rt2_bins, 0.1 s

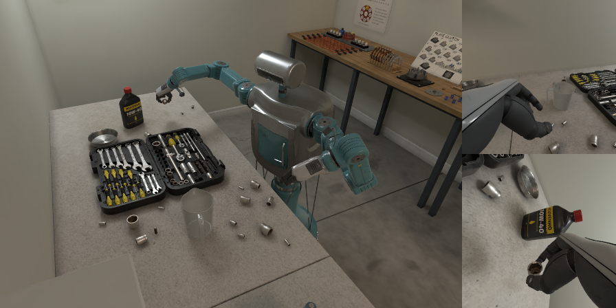R 368 -646 974, -27 -40 -88, 84 -54 -1, 14, tips 15 26 124, 15 66 125, 7 45 63. L 519 394 1143, -6 -61 -79, -100 9 0, 17, tips 15 -24 124, 15 -70 126, 7 -43 74. Base. Camera 1190 894 1807, -53 -62 -57, -76 65 1

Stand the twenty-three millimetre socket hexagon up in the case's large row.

0 136 140 129 138 123 137 255 128 128 128 128 128 128 128 128 128 128 128 128 128 128 128 212 128 128 128 128 128 128 128 128 128 128 128 128
